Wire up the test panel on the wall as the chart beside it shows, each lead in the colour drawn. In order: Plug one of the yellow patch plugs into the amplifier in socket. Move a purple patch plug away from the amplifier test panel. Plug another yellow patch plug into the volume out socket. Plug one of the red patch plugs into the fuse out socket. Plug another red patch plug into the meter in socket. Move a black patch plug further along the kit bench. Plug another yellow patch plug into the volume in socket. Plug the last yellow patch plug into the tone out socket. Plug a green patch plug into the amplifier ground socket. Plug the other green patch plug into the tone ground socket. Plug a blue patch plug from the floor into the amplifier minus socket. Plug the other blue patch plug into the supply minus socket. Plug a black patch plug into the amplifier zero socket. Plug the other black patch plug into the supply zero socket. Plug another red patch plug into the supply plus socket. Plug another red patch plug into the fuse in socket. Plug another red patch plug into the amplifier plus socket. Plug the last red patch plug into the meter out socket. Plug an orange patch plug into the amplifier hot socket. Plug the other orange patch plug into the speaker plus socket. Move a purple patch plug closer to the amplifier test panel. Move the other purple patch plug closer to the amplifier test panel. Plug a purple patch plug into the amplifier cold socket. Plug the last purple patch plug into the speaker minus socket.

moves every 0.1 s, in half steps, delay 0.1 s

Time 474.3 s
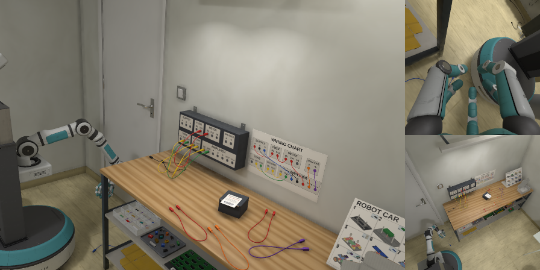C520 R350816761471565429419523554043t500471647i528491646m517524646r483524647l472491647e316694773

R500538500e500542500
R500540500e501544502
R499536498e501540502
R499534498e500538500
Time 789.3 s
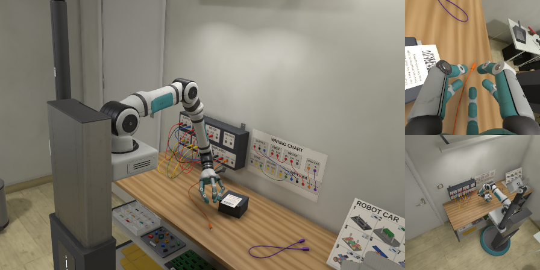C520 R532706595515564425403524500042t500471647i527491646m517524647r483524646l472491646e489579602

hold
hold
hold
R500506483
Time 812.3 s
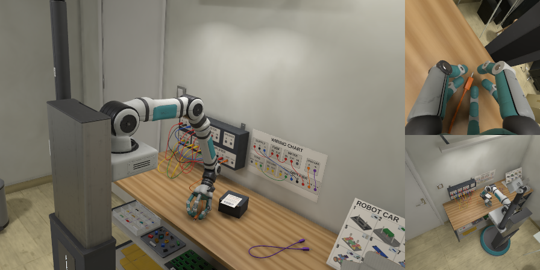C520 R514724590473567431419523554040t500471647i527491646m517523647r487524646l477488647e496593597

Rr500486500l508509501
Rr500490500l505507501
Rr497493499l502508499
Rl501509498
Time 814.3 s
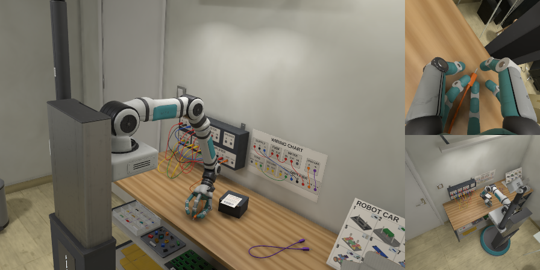C520 R514723590473567431419523554042t500464647i535488646m522530647r497514646l492491646e496590598

R501442497
R499440498
R499444498
R499458498
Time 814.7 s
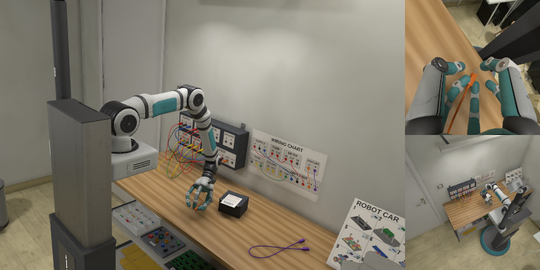C520 R514711590473567431419523554042t500464647i535488646m522530647r497514646l492491646e495579597

R499472496
R499486498
hold
hold
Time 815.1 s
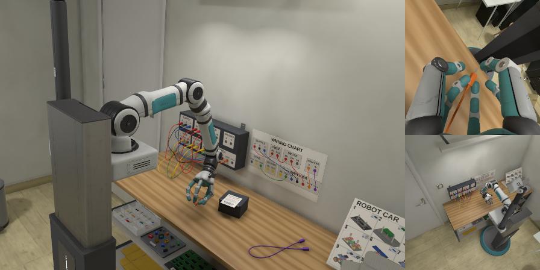C520 R514706590473567431419523554042t500464647i535488646m522530647r497514646l492491646e495576596

hold
R500486500499494498500
R500474506499484496500
R499466515500470494500
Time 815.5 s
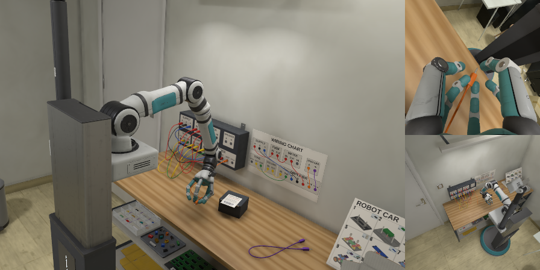C520 R514703591478567429416525549042t500464647i535488646m522530647r497514646l492491646e493573597

R500462522499458492500
R501458530498448490500
R500458534498440490500
R501460536499436492500
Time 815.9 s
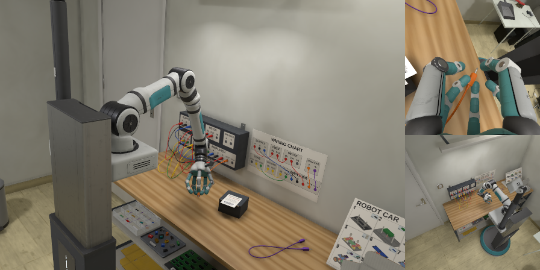C520 R515694597511567426406531514042t500464647i535488646m522530647r497514646l492491646e481563603

R503460537500436494500
R504460539500436494500
R504458539502436495500
R503458542501436497500
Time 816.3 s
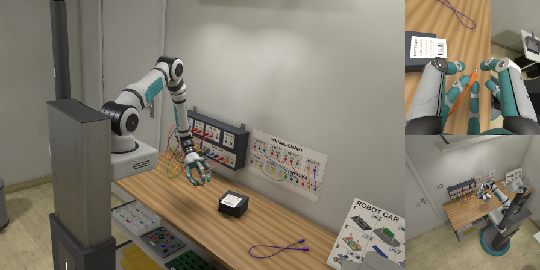C520 R517686607548566442412535468042t500464647i535488646m522530647r497514646l492491646e468552605

R504458544501436497500
R507458547502436499500
R508458548503436501500
R508458550503436501500
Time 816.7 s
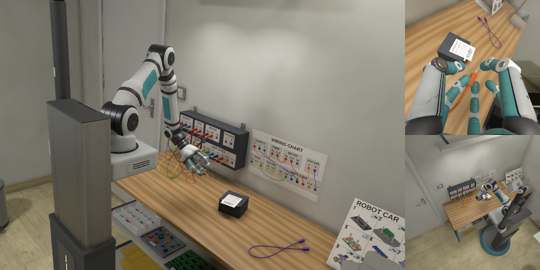C520 R519676619570566472438536430042t500464647i535488646m522530647r497514646l492491646e461541600

R508458555503436501500
R509458558501436504500
R510460560501436504500
R511462562501436502500
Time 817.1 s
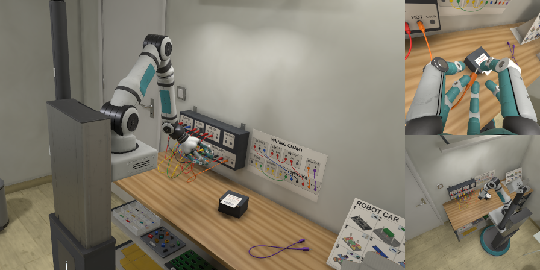C520 R520668634573568509478536409042t500464647i535488646m522530647r497514646l492491646e459531592

R511464564498436501500
R512466566496436500500
R513468568493436498500
R516474565490440495500
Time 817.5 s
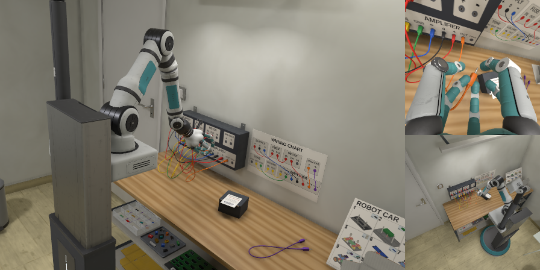C520 R522661650561569540524531408042t500464647i535488646m522530647r497514646l492491646e462526585

R521480561489448493500
R528488558491462493500
R537496552493474494500
R544502550497486497500
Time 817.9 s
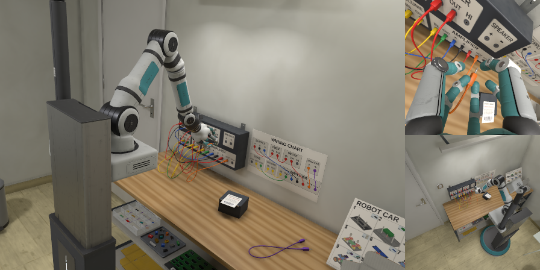C520 R528659663550570551553522418042t500464647i535488646m522530647r497514646l492491646e467529585

R549506546
R545506541
R539506535
R529504525
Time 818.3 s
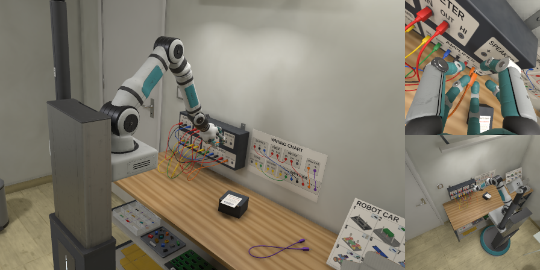C520 R537661673549570552554522419042t500464647i535488646m522530647r497514646l492491646e472536590

R518502514
R508498505
hold
hold
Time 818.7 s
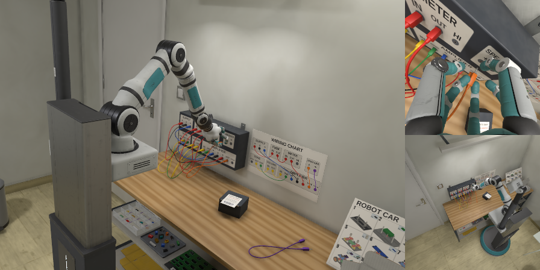C520 R540661676550570552554522419042t500464647i535488646m522530647r497514646l492491646e473537591

hold
hold
hold
hold
hold
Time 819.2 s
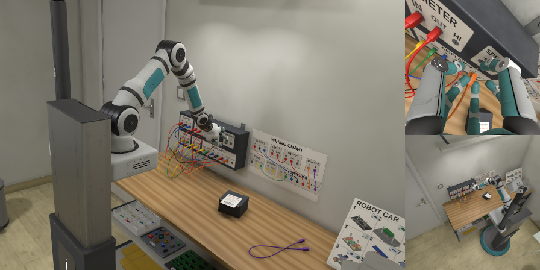C520 R540661676550570552554522419042t500464647i535488646m522530647r497514646l492491646e473537591

hold
Ri494502500
Ri490504502
Ri489504502
Ri488504500
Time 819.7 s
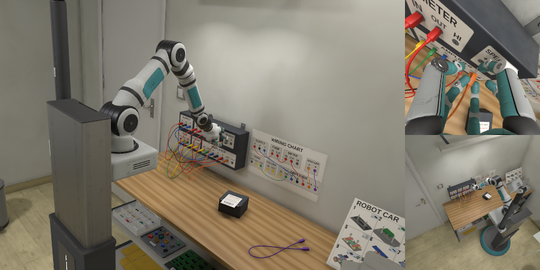C520 R540661676550570552554522419042t500464647i528491648m522530647r497514646l492491646e473537591

hold
hold
hold
hold
hold
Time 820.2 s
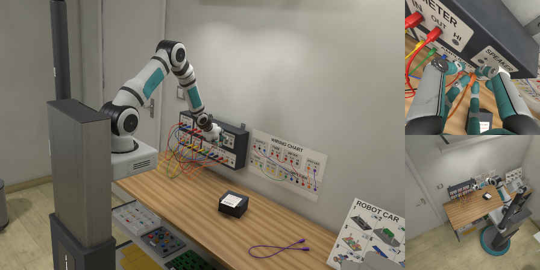C520 R540661676550570552554522419042t500464647i520494647m522530647r497514646l492491646e473537591

R505496502
R509496507
R510496509499502503500
R509496507
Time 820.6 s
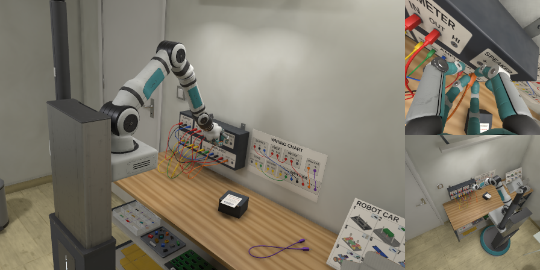C520 R541661678549570551553522418042t500464647i520494647m522530647r497514646l492491646e473538591

R507496506
R507498502
R506500500
R504502499
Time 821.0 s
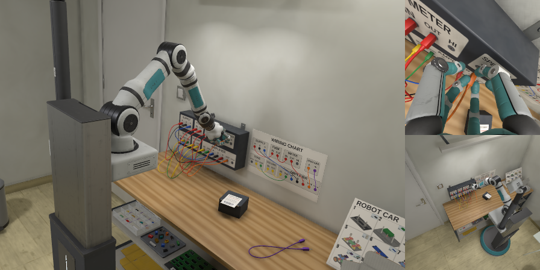C520 R543661679549571551553522418042t500464647i520494647m522530647r497514646l492491646e474540592

R504502499
R504500500
R504498500
R504496500
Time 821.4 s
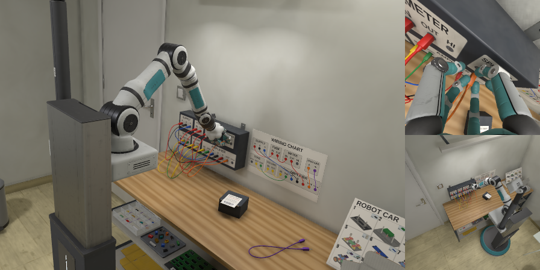C520 R544662680549571551553522418042t500464647i520494647m522530647r497514646l492491646e475540592

hold
hold
hold
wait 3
R500498496506502493500
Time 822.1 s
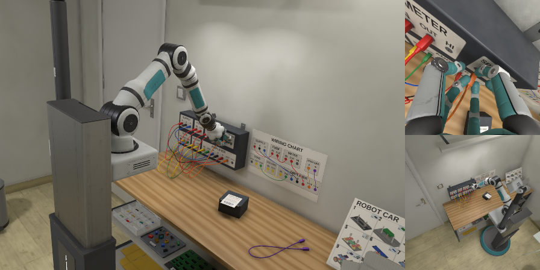C520 R544661680549571551553522418042t500464647i520494647m522530647r497514646l492491646e475541592

R499496496512502487500
R496496495514500486500
R499496496514498486500
R501498497509500490500
